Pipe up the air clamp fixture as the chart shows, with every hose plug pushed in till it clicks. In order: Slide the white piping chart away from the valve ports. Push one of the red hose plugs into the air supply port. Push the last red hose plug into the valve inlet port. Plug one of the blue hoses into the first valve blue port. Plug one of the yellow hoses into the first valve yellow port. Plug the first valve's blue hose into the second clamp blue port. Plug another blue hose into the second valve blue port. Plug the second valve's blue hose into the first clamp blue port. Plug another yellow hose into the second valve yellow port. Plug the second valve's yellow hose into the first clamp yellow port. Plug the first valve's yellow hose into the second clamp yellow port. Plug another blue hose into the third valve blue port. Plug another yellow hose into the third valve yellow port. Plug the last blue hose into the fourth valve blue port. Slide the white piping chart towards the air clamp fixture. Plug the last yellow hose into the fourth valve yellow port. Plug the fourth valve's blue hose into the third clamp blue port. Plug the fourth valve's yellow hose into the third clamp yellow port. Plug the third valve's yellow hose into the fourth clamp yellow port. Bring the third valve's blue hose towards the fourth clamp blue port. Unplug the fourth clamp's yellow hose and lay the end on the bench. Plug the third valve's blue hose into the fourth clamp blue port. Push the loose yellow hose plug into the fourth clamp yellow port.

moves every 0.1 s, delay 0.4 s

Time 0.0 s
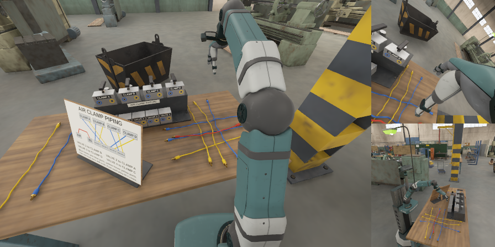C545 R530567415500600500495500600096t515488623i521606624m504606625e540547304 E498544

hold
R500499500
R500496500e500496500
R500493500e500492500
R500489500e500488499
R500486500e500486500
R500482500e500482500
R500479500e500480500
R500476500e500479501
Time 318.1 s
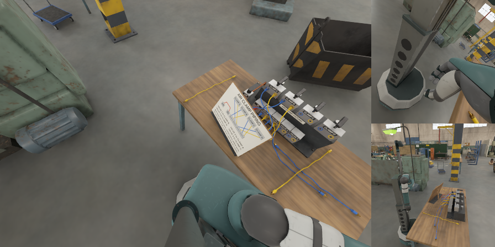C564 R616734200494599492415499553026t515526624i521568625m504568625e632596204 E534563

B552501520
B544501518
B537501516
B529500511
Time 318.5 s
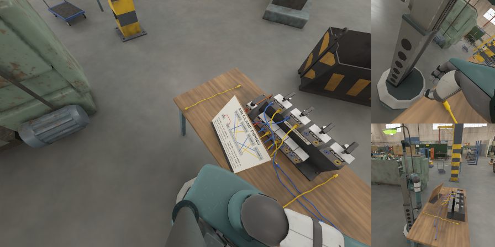C564 R616734200494599492415499552026t515526624i521568625m504568625e631596202 E534563

B520500507
B510500504
hold
hold
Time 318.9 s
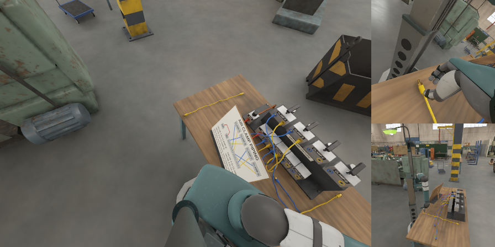C564 R617734200494599492415499552026t515526624i521568625m504568625e630596200 E534563

E498500
E484500
E457500
E422500
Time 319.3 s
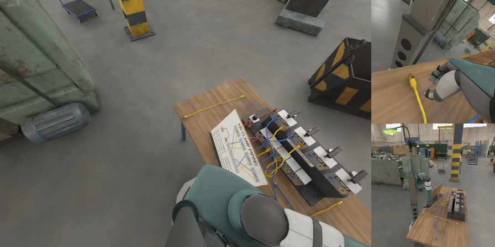C564 R617734200494599492415499552026t515526624i521568625m504568625e630596199 E534563

E390500
E365500
E353500
E353500
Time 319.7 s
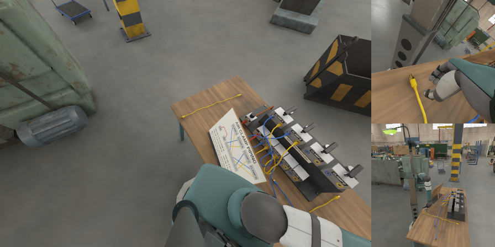C564 R619734210494600492410499544026t515526624i521568625m504568625e632596211 E528563

E367500
E393500
E428500
hold
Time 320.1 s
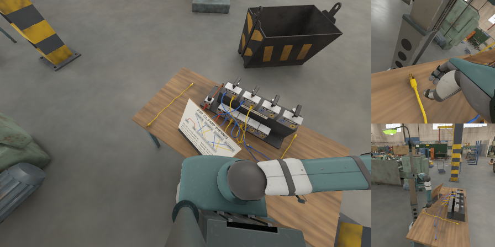C564 R613734275500600490400499491026t515526624i521568625m504568625e624596283 E497563

hold
hold
hold
hold
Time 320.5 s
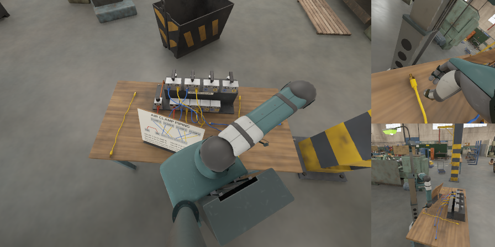C564 R584734319504600491414499449026t515526624i521568625m504568625e590596330 E472563

hold
R499499499t500501500m500499500
R497492495500501500500t500505500i500496500m500495500
R494486491
R491489485500502500500t500504500i500496500m500495500
R490497482500503500500t500504500i500496500m500495500
